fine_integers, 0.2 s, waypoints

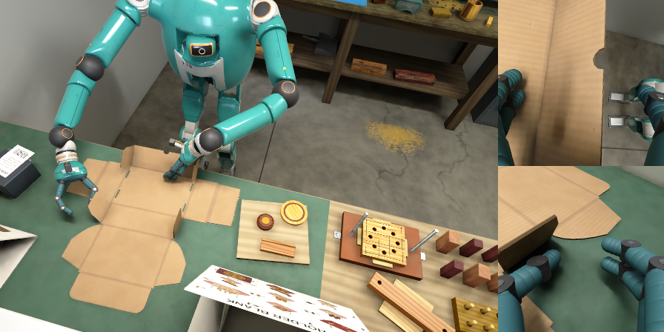R 784 -207 41, 74 48 -47, 61 -77 19, 41, tips 0 -30 145, 12 29 146, -12 29 146. L 533 15 38, -13 -63 -77, -98 -2 19, 120, tips 0 69 145, 12 -68 146, -12 -68 146. Base. Camera 1192 344 962, -60 -6 -80, -18 98 7
78410,-20683,4081,-23506,-9729,-15055,4143,0,-2977,14521,1151,2887,14642,-1152,2865,14649,53282,1513,3781,18505,-16881,4589,12005,0,6908,14543,1151,-6813,14640,-1152,-6800,14639,0,0,0

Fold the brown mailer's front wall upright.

79208,-14553,5324,-22958,-10851,-14826,4168,0,-3007,14527,1152,2931,14610,-1152,2853,14655,52671,1795,1765,18475,-16473,3630,11582,0,6816,14597,1152,-6799,14628,-1151,-6062,14887,-57,3,0
